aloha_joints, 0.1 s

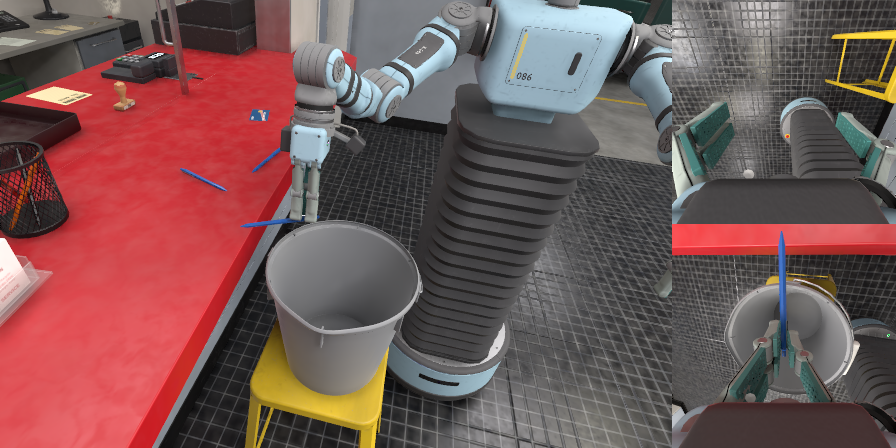R joints 62 28 57 -162 109 -110, 537 -424 1012, 21 -1 -98, -97 -7 -21, 8. L joints 68 0 46 0 -114 0, 552 212 993, 0 0 -100, 0 -100 0, 120. Torso joints 365. Camera 1061 -282 1403, -78 -13 -61, -22 97 7
[1.195, -0.001, 0.800, -0.002, -1.995, 0.000, 1.00, 1.085, 0.490, 0.999, -2.820, 1.909, -1.918, 0.07, 0.365]

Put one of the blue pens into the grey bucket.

[1.195, 0.000, 0.799, 0.000, -1.994, 0.000, 1.00, 1.159, 0.410, 0.919, -2.813, 1.955, -1.789, 0.00, 0.365]
